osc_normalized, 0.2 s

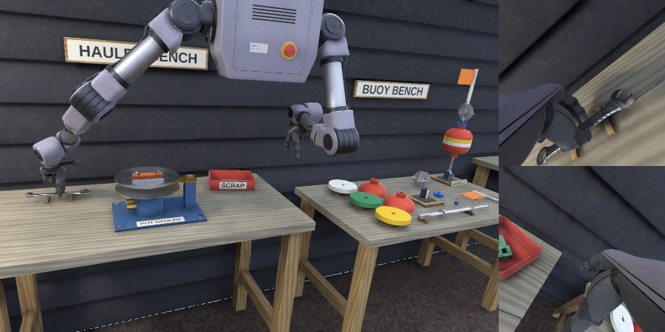R 330 -290 182, 0 0 -100, 100 0 0, 96, tips 15 -12 123, 26 105 124, 5 106 125, -16 106 122, -40 102 103. L 314 647 34, 1 2 -100, -99 -13 -1, 12, tips 15 -33 124, 22 -61 125, 5 -60 125, -12 -42 57, -27 -39 52. Base. Camera -1027 331 580, 91 -28 -31, -28 -96 8

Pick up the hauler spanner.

[0.000, 0.000, 0.000, 0.000, 0.000, 0.000, -1.00, 0.000, 0.000, 0.000, 0.000, 0.000, 0.000, 0.000, 0.000, 0.000, 0.000, 0.000, 0.000, 0.000, 0.000, 0.000, 0.006, -0.020, 0.181, -0.009, 0.012, -0.093, 1.00, 0.000, 0.000, 0.000, 0.000, 0.000, 0.000, 0.000, 0.000, 0.000, 0.000, 0.000, 0.000, 0.000, 0.000, 0.000, 0.000, 0.000, 0.000]
